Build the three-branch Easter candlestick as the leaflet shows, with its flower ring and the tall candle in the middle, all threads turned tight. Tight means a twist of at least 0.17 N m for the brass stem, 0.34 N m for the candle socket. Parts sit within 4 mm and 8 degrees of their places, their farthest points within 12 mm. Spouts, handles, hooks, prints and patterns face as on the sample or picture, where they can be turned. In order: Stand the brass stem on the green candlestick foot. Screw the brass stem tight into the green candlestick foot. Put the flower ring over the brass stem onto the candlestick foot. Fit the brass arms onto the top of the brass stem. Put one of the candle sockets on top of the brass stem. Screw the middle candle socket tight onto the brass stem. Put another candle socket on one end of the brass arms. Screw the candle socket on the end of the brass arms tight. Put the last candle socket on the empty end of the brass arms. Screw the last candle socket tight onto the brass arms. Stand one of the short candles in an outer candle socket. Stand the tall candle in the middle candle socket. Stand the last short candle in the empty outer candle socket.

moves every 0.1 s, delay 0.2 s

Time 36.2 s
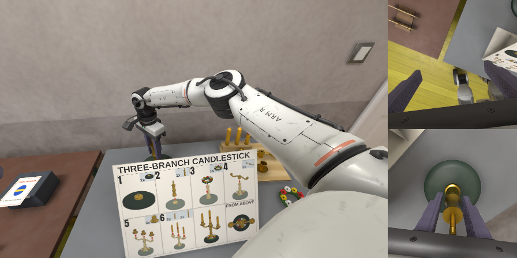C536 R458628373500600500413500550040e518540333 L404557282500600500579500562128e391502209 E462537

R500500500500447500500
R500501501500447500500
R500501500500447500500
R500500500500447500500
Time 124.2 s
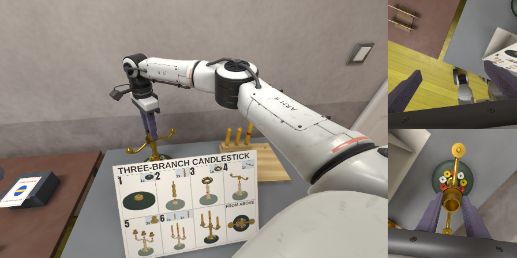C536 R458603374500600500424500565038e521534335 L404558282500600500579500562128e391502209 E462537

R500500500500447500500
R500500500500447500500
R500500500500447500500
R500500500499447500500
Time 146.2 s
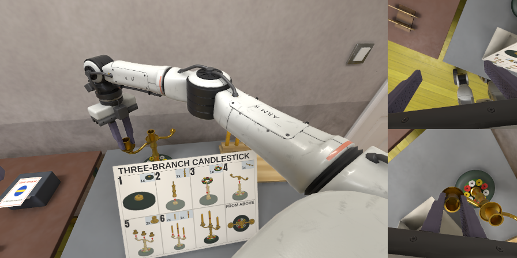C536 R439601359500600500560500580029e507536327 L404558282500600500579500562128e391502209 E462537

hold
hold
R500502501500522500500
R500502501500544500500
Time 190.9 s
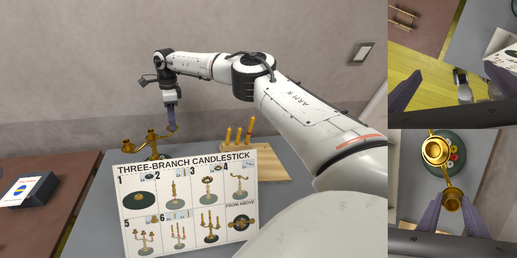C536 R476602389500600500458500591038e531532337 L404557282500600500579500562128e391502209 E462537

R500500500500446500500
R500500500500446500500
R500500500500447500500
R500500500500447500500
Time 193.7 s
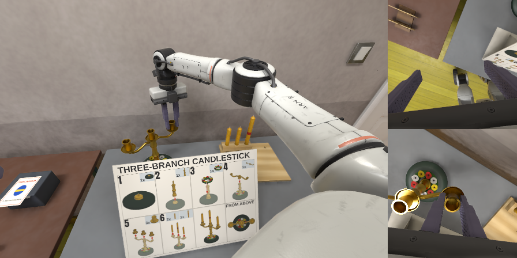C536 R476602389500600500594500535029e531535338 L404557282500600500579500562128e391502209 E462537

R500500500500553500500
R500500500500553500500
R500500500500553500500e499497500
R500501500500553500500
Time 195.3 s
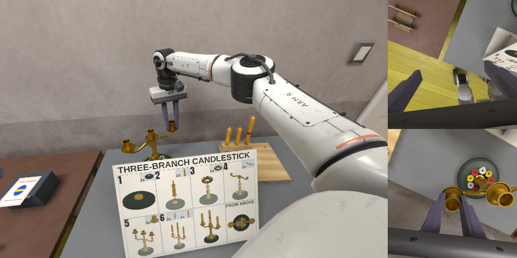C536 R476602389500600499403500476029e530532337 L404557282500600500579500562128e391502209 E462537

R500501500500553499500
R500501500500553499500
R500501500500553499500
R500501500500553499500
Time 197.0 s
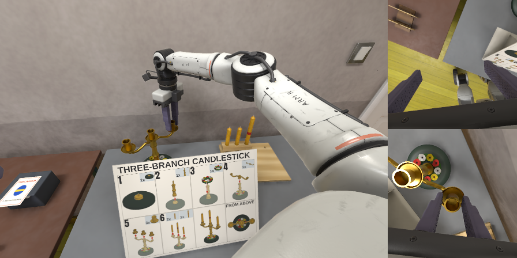C536 R476602389500600500548500587039e531531337 L404557282500600500579500562128e391502209 E462537

R500500500500447500500
R500500500500447500500
R500500500500447500500
R500500500500447500500
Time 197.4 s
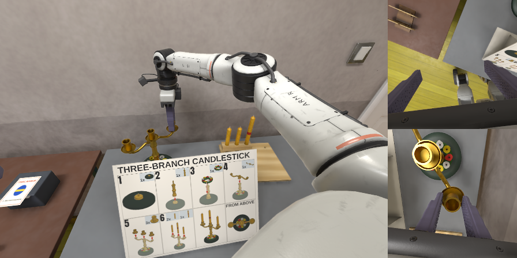C536 R476602389500600500476500597039e531532337 L404557282500600500579500562128e391502209 E462537

R500500500500446500500
R500500500500446500500
R500500500500447500500
R500500500500450500461
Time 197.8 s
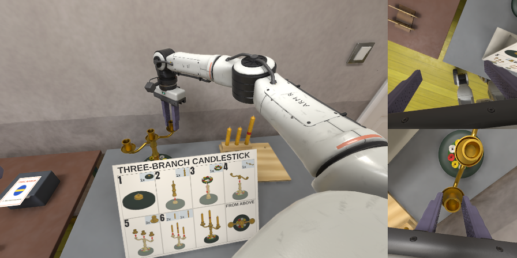C536 R476602389500600500413500549039e531533338 L404557282500600500579500562128e391502209 E462537

R500500500500466500500
R500500500500485500500
R500500500500497500500
R500500500500505500500
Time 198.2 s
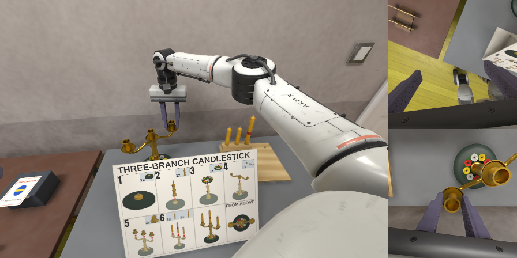C536 R476602389500600500400500499029e531533338 L404557282500600500579500562128e391502209 E462537

R500500500500522500500
R500500500500538500500e498496500
R500500500500544500500
R500500500500545500500
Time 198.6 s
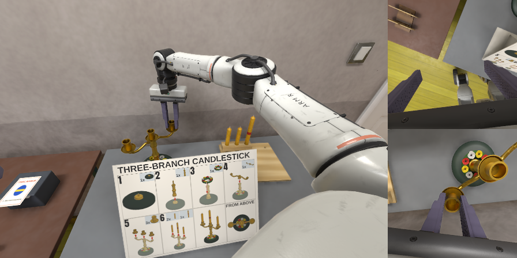C536 R476602389500600500405500530028e531533338 L404557282500600500579500562128e391502209 E462537

R500501500500545500500
R500500500500544499500
R500500500500536499500
R501501500500528500500
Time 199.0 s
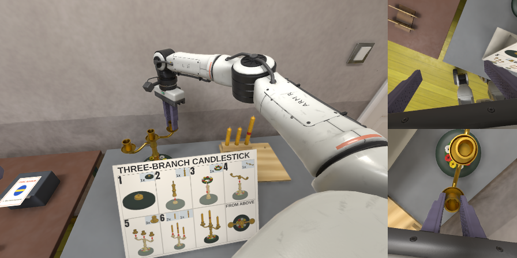C536 R476602389500600500445500583028e531532337 L404557282500600500579500562128e391502209 E462537

R501500500500523500500
R500500500500521500500
R500500501500520500500
R500500501500520500500
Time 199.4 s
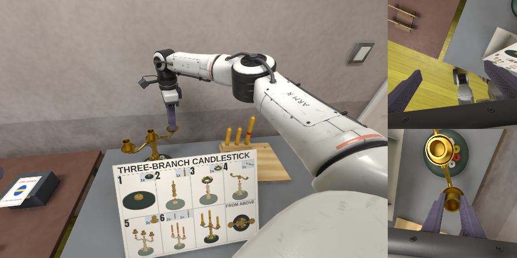C536 R476602389500600500478500598028e531532337 L404557282500600500579500562128e391502209 E462537

R500500501500520500500
R499500501500519500500
R499500501500518500500
R500500501500516500500
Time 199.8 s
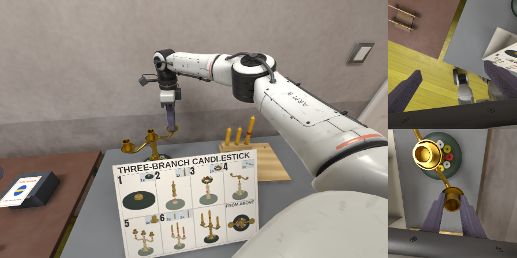C536 R476602389500600499503501600029e531532337 L404557282500600500579500562128e391502209 E462537

R500500501500514500500
R500500501501511500500
R499500501501507500500
hold
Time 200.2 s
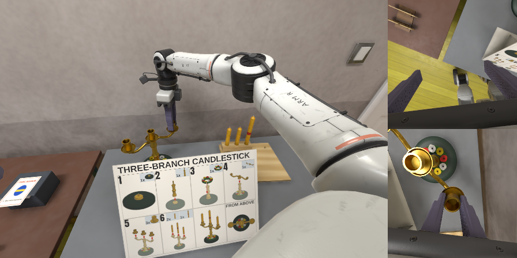C536 R476602389500600500521500598029e531532337 L404557282500600500579500562128e391502209 E462537

hold
R500500501500502500518
hold
hold
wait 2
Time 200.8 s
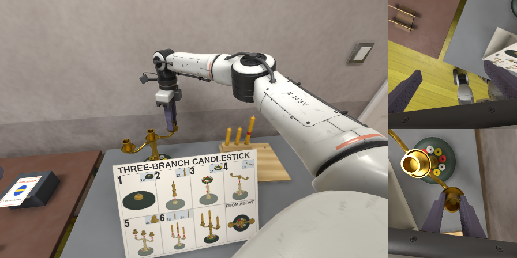C536 R476602389500600500523500597030e531532337 L404557282500600500579500562128e391502209 E462537

hold
hold
hold
R500489499
R501478500500499500490
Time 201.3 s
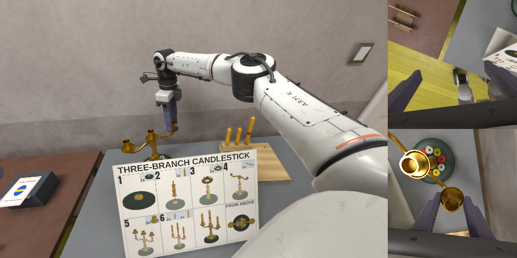C536 R476602389500600500524500597046e531532337 L404557282500600500579500562128e391502209 E462537

R509469502500498500500
R521467505500497500500
R538477509500497500500
R552492512499497500500
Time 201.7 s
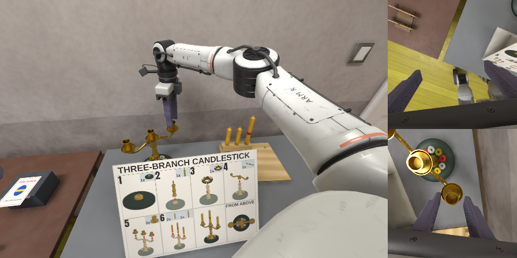C536 R479592389500600500522500597043e535526337 L404557282500600500579500562128e391502209 E462537

R559503514499496500500e544497503
R558508514500496500500
R557512512500496499500
R556516513500496499500
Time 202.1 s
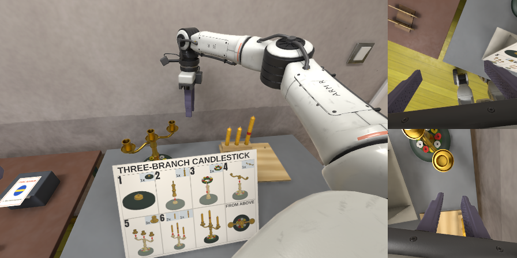C536 R502589395500600500517500599036e554524338 L404557282500600500579500562128e391502209 E462537

R555520513500496500500
R553523512500496500500
R547526511500496500500
R538527509500496499500
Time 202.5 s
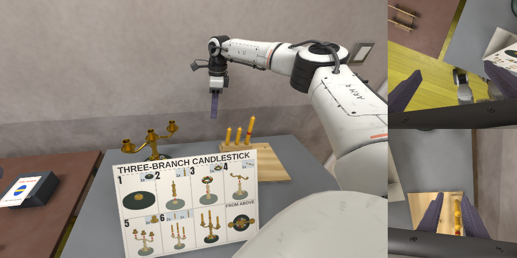C536 R527596401500600500511500599036e569529337 L404557282500600500579500562128e391502209 E462537

R524525506500497499500
R512520503
R505511501
hold
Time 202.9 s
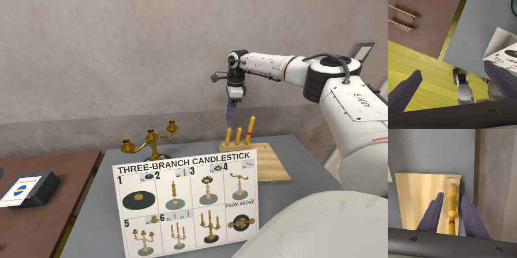C536 R541608404500600500506500600036e573534337 L404557282500600500579500562128e391502209 E462537

R500500500
hold
R499501500
R499507500
R500516500
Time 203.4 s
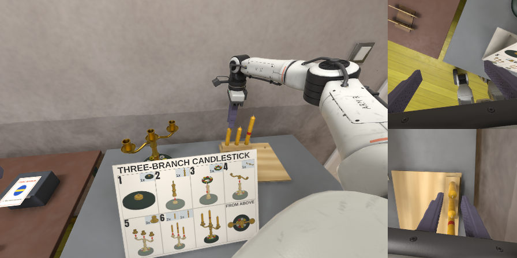C536 R542609404500600500506500600036e573534337 L404557282500600500579500562128e391502209 E462537

R500526500
R500533500
R500536500
R500535500
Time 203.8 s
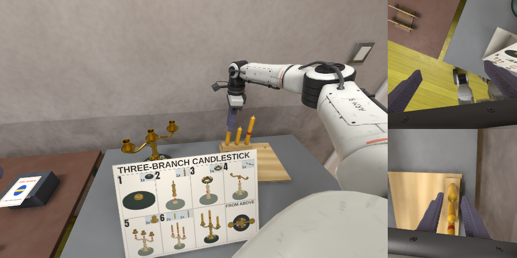C536 R541618404500600500506500600036e572539337 L404557282500600500579500562128e391502209 E462537

R500528500
R500518500
R500508501
hold
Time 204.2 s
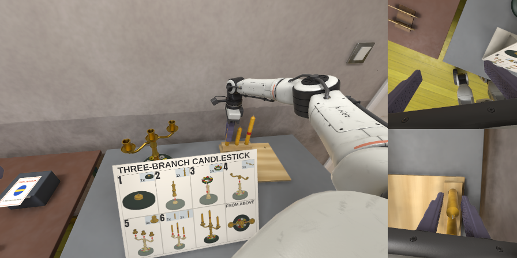C536 R542632404500600500506500600036e569544338 L404557282500600500579500562128e391502209 E462537

R500500500
R500500500500499500464
R500500500
hold
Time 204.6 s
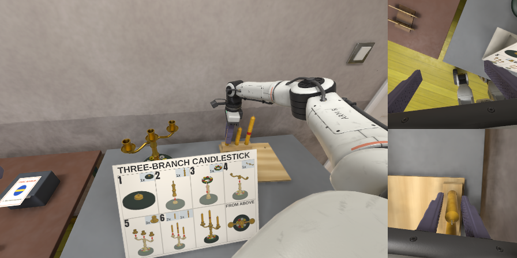C536 R541633404500600500506500600036e569544338 L404557282500600500579500562128e391502209 E462537

hold
hold
hold
hold
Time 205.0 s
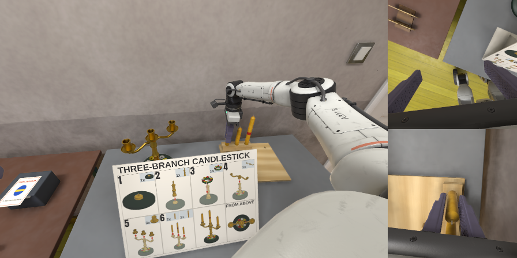C536 R541633404500600500505500600019e569544338 L404557282500600500579500562128e391502209 E462537

hold
R500490500
R499478499
R492466496
R483459492e504478498
